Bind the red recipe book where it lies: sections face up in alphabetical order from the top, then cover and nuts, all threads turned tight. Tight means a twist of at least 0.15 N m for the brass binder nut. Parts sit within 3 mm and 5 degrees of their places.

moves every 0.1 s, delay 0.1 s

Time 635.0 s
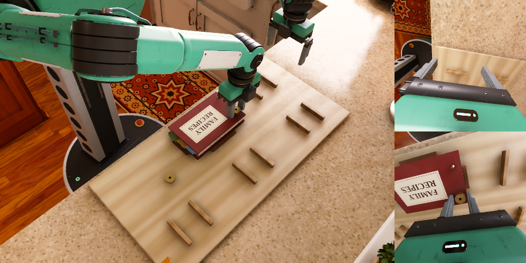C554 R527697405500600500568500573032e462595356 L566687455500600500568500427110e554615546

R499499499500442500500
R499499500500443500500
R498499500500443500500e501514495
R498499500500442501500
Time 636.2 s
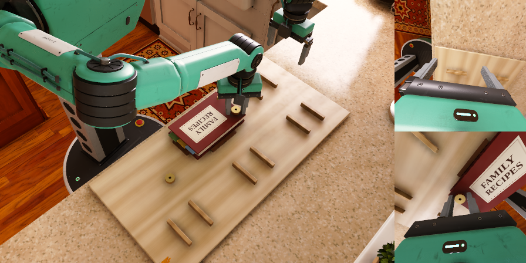C554 R527697405500600500401500483032e460610347 L566687455500600500568500427110e554615546

R499499500500442500500
R499499500500442500500
R498499500500451501500
R498500499500465501500
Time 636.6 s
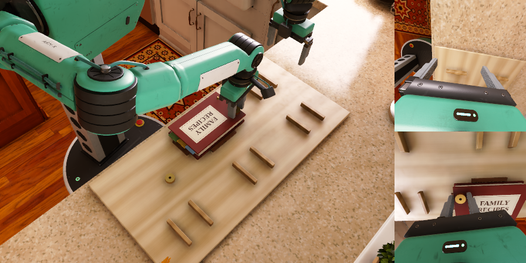C554 R527697406500600500447500415032e460613346 L566687455500600500568500427110e554615546

R499500500499480500500
hold
R498499500500498500500
hold
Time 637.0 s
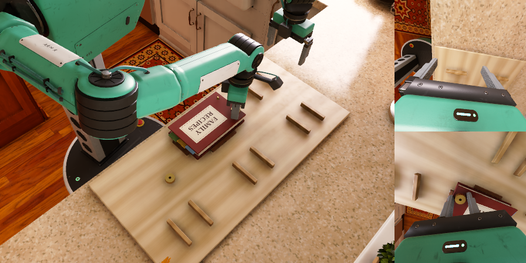C554 R527697405500600500478500402032e460615346 L566687455500600500568500427110e554615546

R499499500500500500468
R499499500
hold
hold
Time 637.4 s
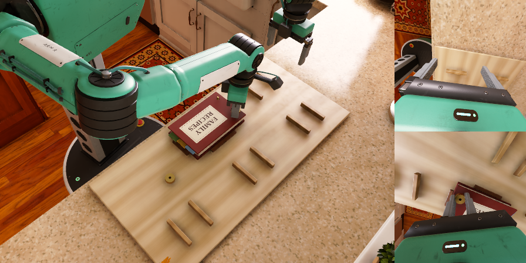C554 R527697405499600500479500402023e460615345 L566687455500600500568500427110e554615546

R499499500500512499500
R499499500500533499500e501494503
R499499500500548499500
R499499500500554499500
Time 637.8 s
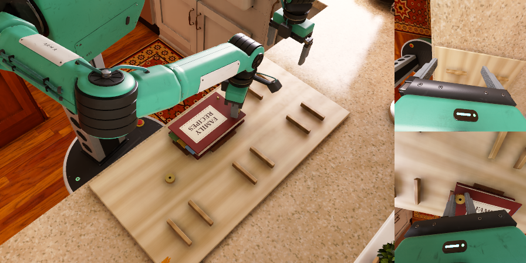C554 R527697405499600500459500409022e460614346 L566687455500600500568500427110e554615546

R499499500500554499500
R499499500500554498500
R499499500500555498500
R499499500500555499500e501490504
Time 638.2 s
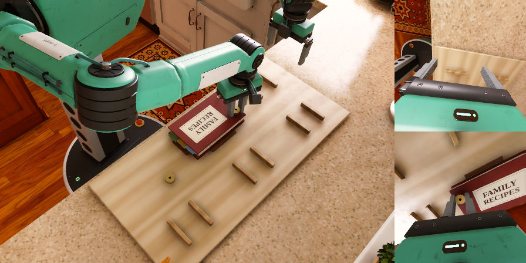C554 R527697405499600500407499463022e460611347 L566687455500600500568500427110e554615546

R499499500500555499500
R499499500500555499500
R499499500500555499500
R499499500499554498500
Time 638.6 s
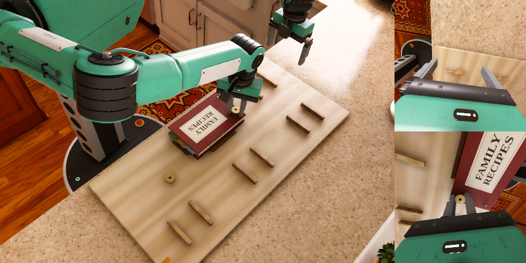C554 R527697405499600500409499540022e461607348 L566687455500600500568500427110e554615546

R499499500499554498500e502489507
R499499500500555499500
R499499500500555499500
R499499500499555499500
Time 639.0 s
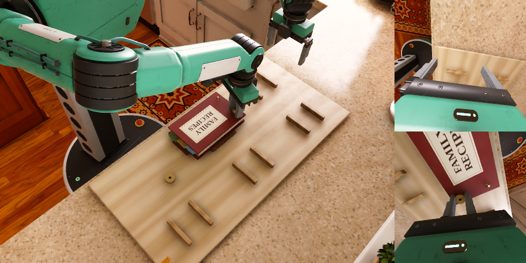C554 R527697405499600500464499593022e461603350 L566687455500600500568500427110e554615546

R499499500499554499500e502487509
R499498500499554499500
R499498500499555499500
R498498500499555499500
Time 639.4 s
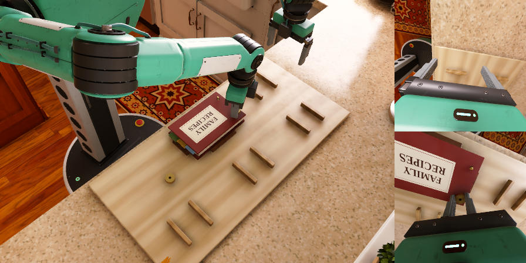C554 R527697405499600500540500592022e462598354 L566687455500600500568500427110e554615546

R498498500499555499500e503485513
R498499500500554499500
R498498500500554499500
R498498500500555499500
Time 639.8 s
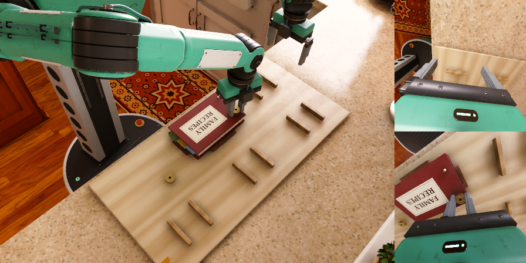C554 R527697406500600500593500536022e462592358 L567687455500600500568500427110e554615546

R498498499500543499500
R499498499500522500500
R498499500500506500500
hold
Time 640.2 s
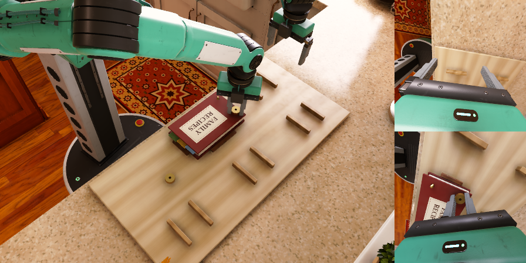C554 R527697405500600500598500481022e463588362 L567687455500600500568500427110e554615546

hold
R498498500499500500510
hold
hold
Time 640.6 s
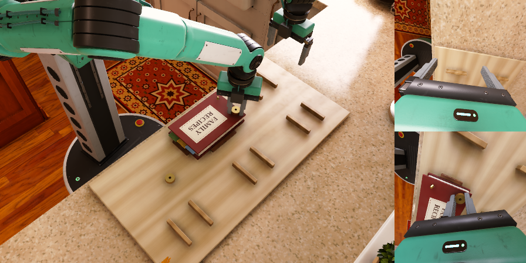C554 R527697406499600500598501479031e463588363 L567687455500600500568500427110e554615546

R499499499
R499500499500488499500
R499500499500468500500
R498499500500452500500
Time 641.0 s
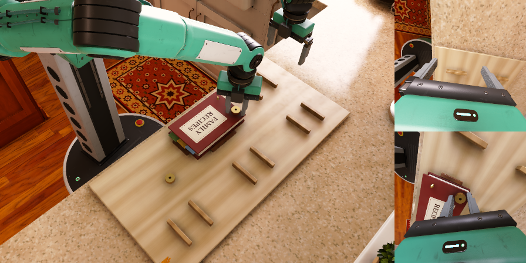C554 R527697405500600500599500484032e463588362 L566687455500600500568500427110e554615546

R499499500500446501500
R499499500500445501500e500516489
R499500500500446501500
R499499500500446500500
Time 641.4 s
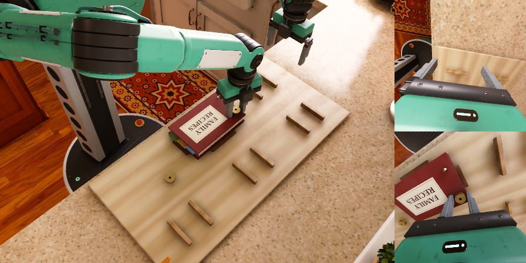C554 R527697405499600500584501554032e462594357 L566687455500600500568500427110e554615546

R498499500500446500500
R498499500500445500500
R498499500500445500500
R499499500500446501500
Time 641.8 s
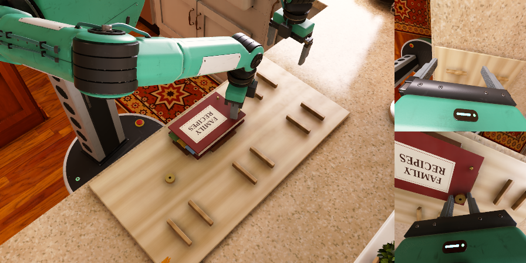C554 R527697405500600500522500598032e462600353 L566687455500600500568500427110e554615546

R499499500500446501500e501513496
R499499501500446501500
R498499500500445500500
R498499500500445500500
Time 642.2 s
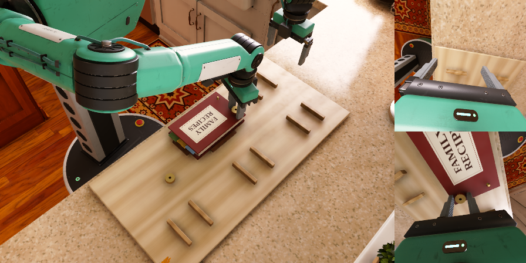C554 R527697405500600500447500585032e461604350 L567687455500600500568500427110e554615546

R498500499500446501500e500511496
R499499500500446501500
R499499500500446501500
R498500500500445500500
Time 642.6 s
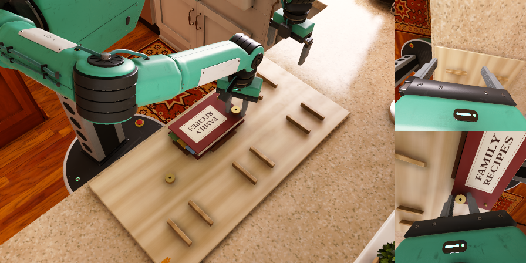C554 R527697405500600500402500522032e461609348 L566687455500600500568500427110e554615546

R499499500500445500500e500508498
R498499500500446501500
R499499500500446501500
R499499500500446501500
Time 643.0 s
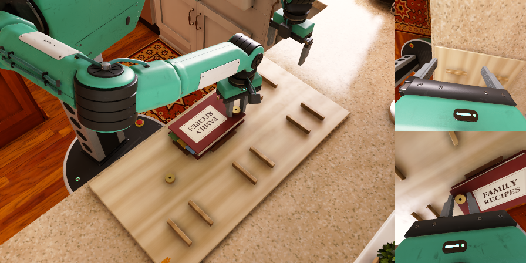C554 R527697405500600500415500447032e460612346 L566687455500600500568500427110e554615546

R499499499500445500500e500505499
R498499499500445500500
R498499500500446500500
R498500501500453501500
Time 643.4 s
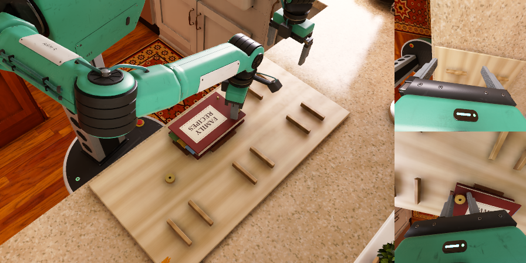C554 R527697405500600500478500402032e460614345 L567687455500600500568500427110e554615546

R499500500499466500500
R499500500500480500500
R498499500500492500500
hold
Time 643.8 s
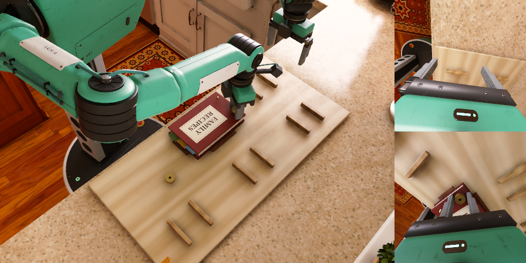C554 R527697405500600500529500404032e460617345 L567687455500600500568500427110e554615546

hold
R499499500500500500468
hold
hold
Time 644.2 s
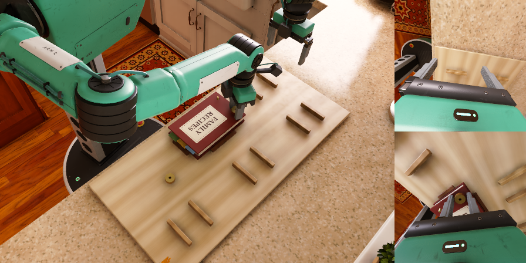C554 R527697405500600500530500405032e460617345 L566687455500600500568500427110e554615546

hold
R499499500500512500500
R499499500500533499500
R499499500500549499500e501495502
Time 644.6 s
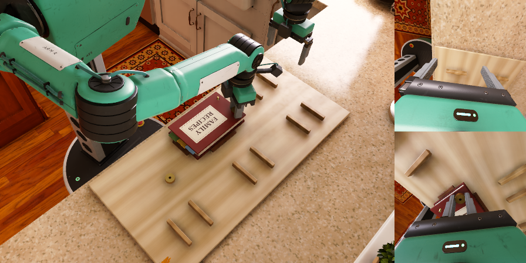C554 R527697405500600500525500403024e460617345 L566687455500600500568500427110e554615546

R498499500500555499500
R498499500500556499500
R498499500500555499500e501493503
R499499500500555499500
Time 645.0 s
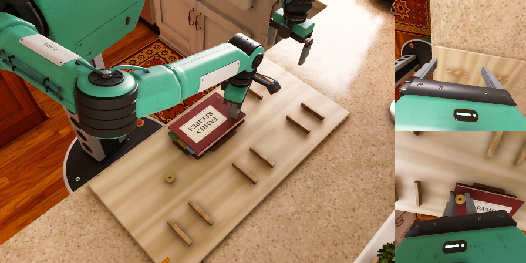C554 R527697405500600500453500412024e460614346 L567687455500600500568500427110e554615546

R499499500500555499500
R499499500500556499500
R499499500500556499500e501493503
R499499500500555498500
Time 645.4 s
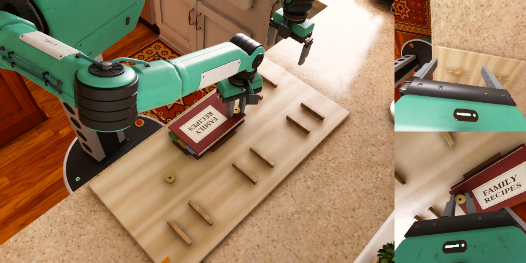C554 R527697405499600500404499472024e461611347 L566687455500600500568500427110e554615546

R499499500500555498500
R499499500500555498500e501492504
R499499500500556499500
R499499500500556499500
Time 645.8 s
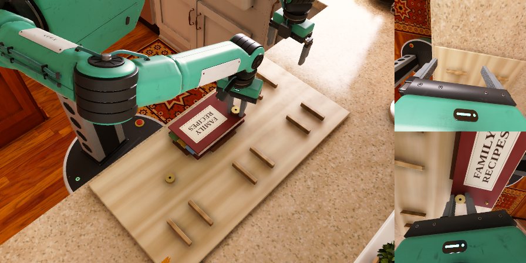C554 R527697405499600500413499549024e461608348 L566687455500600500568500427110e554615546

R498499500500555499500e502489507
R498499500499555499500
R498499500499555499500
R498499500499556499500
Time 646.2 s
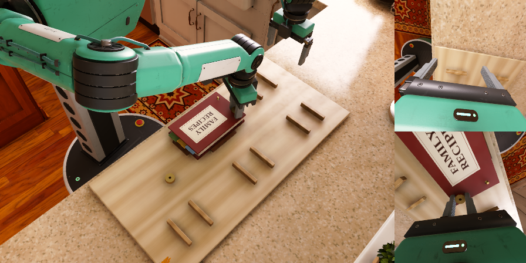C554 R527697405500600501474499597024e461603351 L567687455500600500568500427110e554615546

R498499500500556499500
R498499500500555499500
R498499500500555500500e503487511
R498499500500555500500
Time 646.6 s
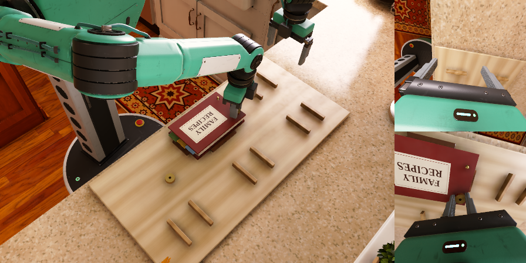C554 R527697405500600500551500586024e462598353 L567687455500600500568500427110e554615546

R498499500500553499500
R498499500500547499500
R498499500500538500500
R498499500500526500500
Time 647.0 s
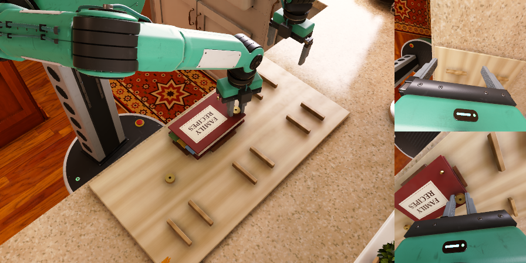C554 R527697405500600500593500536024e462592358 L567687455500600500568500427110e554615546

R498499500500513500500
hold
hold
R498499499500501500513
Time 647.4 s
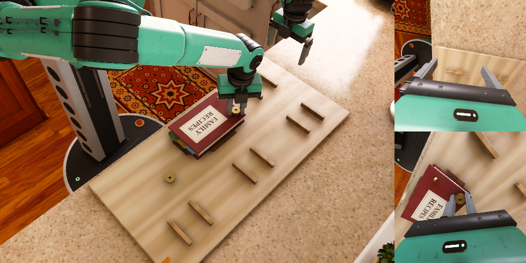C554 R527697406500600500600500507024e462591360 L567687455500600500568500427110e554615546

hold
hold
R499498500
R499497500
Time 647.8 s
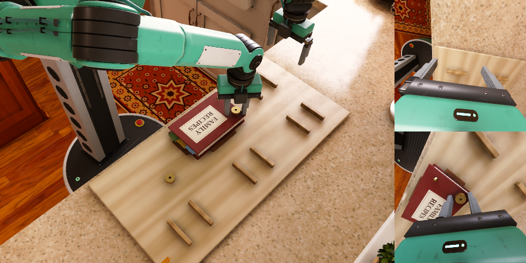C554 R527697405500600500600500506037e462591360 L566687455500600500568500427110e554615546

R499491500
R498485499500498500500
R492480493500488500500
R485481486500476500500
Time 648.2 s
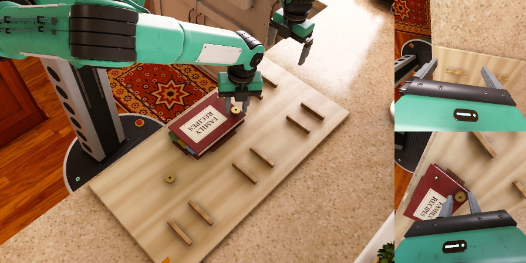C554 R527694405500600500600500507037e461589359 L567687455500600500568500427110e554615546

R477489477500464500500
R472497472500455500500
R470501468500450501500
R470501468500448501500e471510466
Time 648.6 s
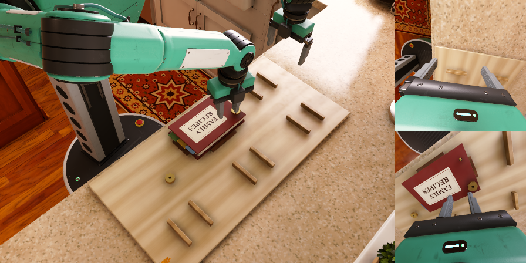C554 R519689397500600500586500552037e452588348 L566687455500600500568500427110e554615546

R469501468500448501500e469509468
R469501469500448500500e467510469
R469501469500448500500e466512470
R469502468500448500500e465512473
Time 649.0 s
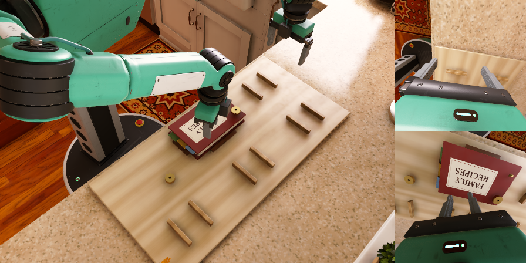C554 R507690384500600500528500596037e439592334 L567687455500600500568500427110e553615546

R469502468499448501500
R470502468499448501500
R471501469500449501500
R471501470500452501500e463510482
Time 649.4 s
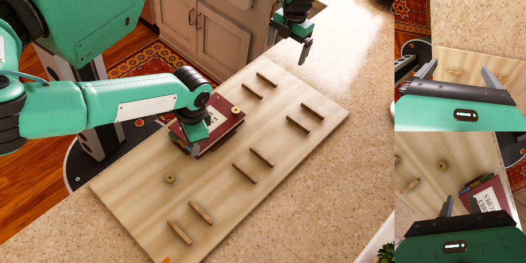C554 R495691370500600500455500589037e423596323 L566687455500600500568500427110e553615546

R475501475500458500500e469507487
R480500480500466500500
R485500486500476501500
R490500491499484501500
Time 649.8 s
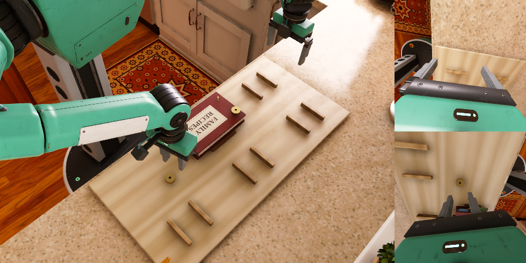C554 R485692359501600500412500547037e409600317 L566687455500600500568500427110e554615546

R495500495500492500500
hold
R499499500500500500500
hold
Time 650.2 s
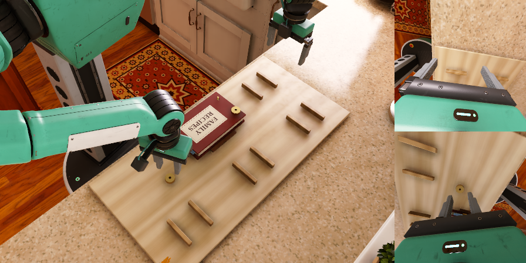C554 R482692357500600501406500534037e405601316 L566687455500600500568500427110e554615546

hold
R499504500
R499510499
R499518499
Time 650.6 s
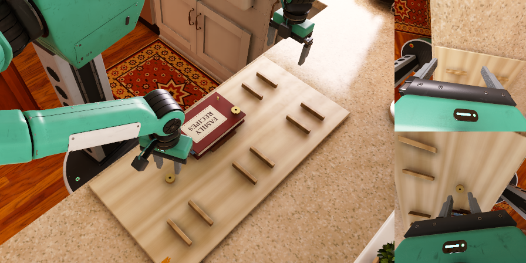C554 R482692357500600500406500534037e406601316 L566687455500600500568500427110e554615546

R499522499
R499521499e509510500
R499518500e507506500
R499513500
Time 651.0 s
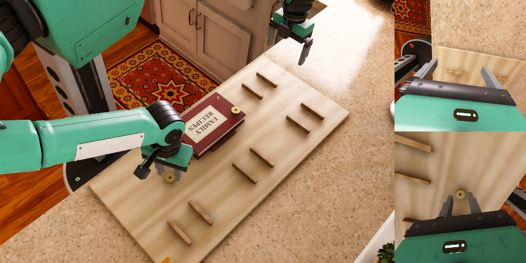C554 R482701356500600500406500534037e408605315 L566687455500600500568500427110e554615546

R498509500
R499505500
R499501500
hold
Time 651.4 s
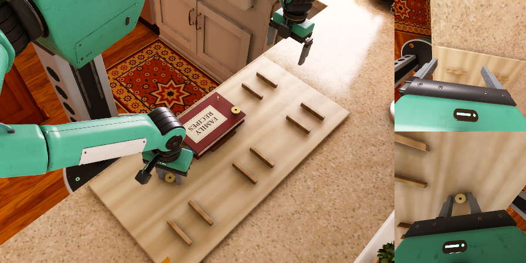C554 R482705356500600500406500534037e410607315 L566687455500600500568500427110e553615546

R499499500500500500463
hold
hold
R499499500
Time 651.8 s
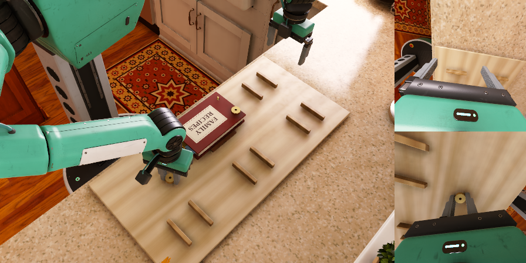C554 R482705356500600500406500534024e410607315 L566687455500600500568500427110e553615546

hold
hold
R499490501
R499480501
R499467501
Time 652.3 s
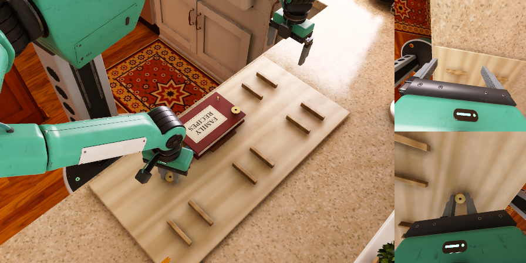C554 R482703356500600500406500534024e409606315 L566687455500600500568500427110e554615546

R499459503500498500500
R504457511500487500500e500480506
R510463522500475500500e513482509
R518477535500461501500e531490512
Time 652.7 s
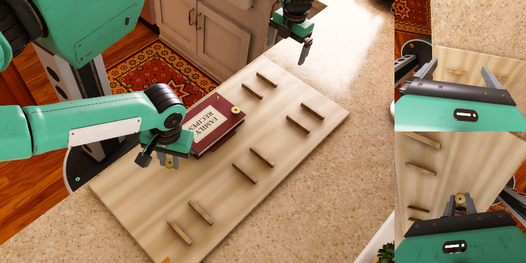C554 R484687359500600500403500522024e406599316 L566687455500600500568500427110e554615546

R523490544500451501500e542499514
R525498548500446500500e548504517
R525499549500445500500e547506518
R524499549500445500500e546506520
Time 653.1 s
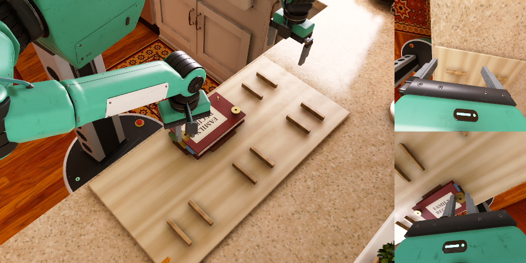C554 R494683377500600500411500454024e421597322 L567687455500600500568500427110e554615546

R524500548500445500500e546509523
R525499548500445500500e544511524
R525499548500445500500e543512527
R524499547500445500500e541512529
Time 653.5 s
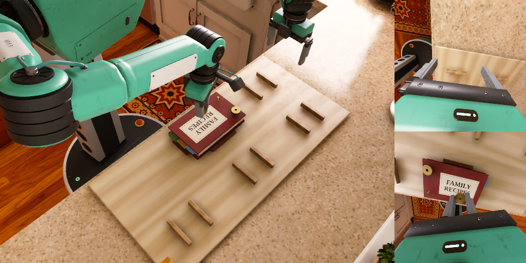C554 R504683397500600500470500405024e440600332 L566687455500600500568500427110e554615546

R523500545500447500500e538512530
R520500540500454500500e532512527
R515501532500463500500e525511523
R509505519500477500500e516509515
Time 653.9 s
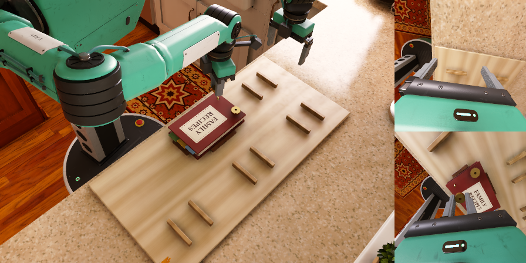C554 R514683415500600500540500408024e456604344 L567687455500600500568500427110e554615546

R503509508500490500500
hold
R498502500
hold
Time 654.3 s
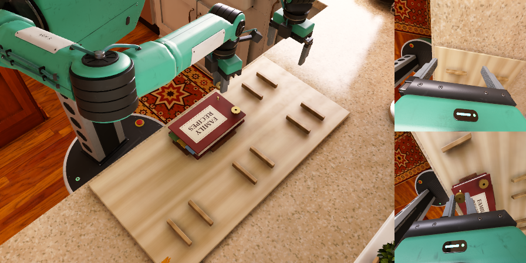C554 R516686419499600500553500415024e460607348 L566687455500600500568500427110e554615546

hold
hold
hold
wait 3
R497506498
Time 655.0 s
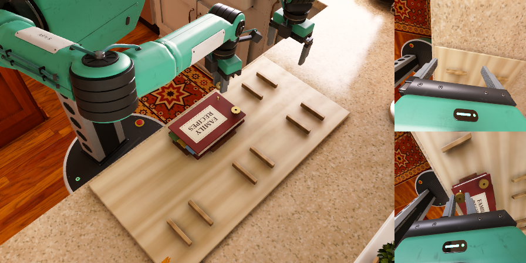C554 R516686419499600500552500415024e460607348 L566687455500600500568500427110e554615546

R496513497
R496517497
R497516498
R498512499
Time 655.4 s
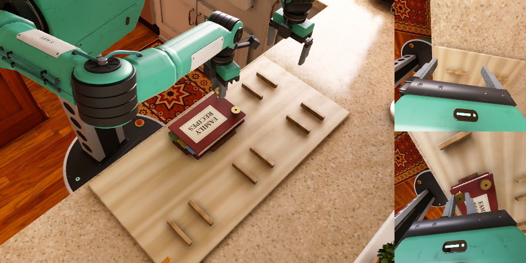C554 R515692418499600500552500415024e460609347 L566687455500600500568500427110e554615546

R498509500
R498507500
R498506500
hold
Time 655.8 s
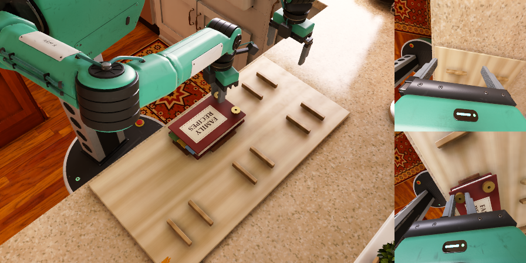C554 R514696418499600500552500415024e461612347 L566687455500600500568500427110e554615546

hold
hold
R499501499500522499500
R499501499500545499500e500496501
R499501499500556499500
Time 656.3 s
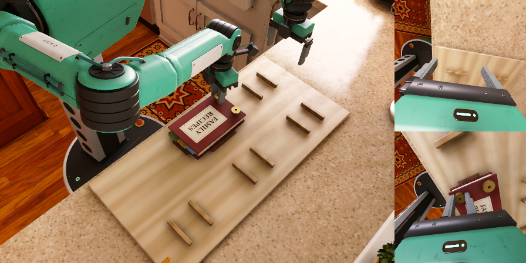C554 R514696418499600500543500410024e461612347 L566687455500600500568500427110e554615546

R499501499500557499500
R499501499500558499500e501494503
R499501499500558499500
R499501499500557499500
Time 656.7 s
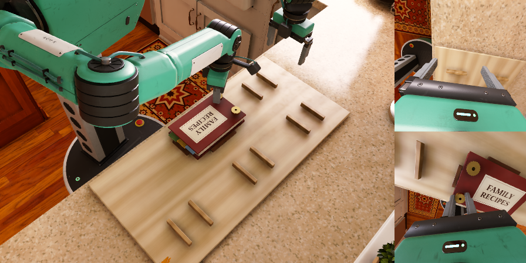C554 R514696418499600500465500406024e461610348 L566687455500600500568500427110e554615546

R499501499500557499500
R499501499500558499500e501492504
R499501499500558499500
R498501498499558499500
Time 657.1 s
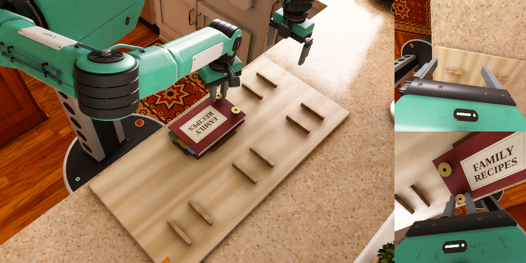C554 R515696418499600501412500452024e461607349 L566687455500600500568500427110e554615546

R498500498499558499500e501491505
R498500498500557499500
R498500498500557499500e501488507
R498500498499558499500
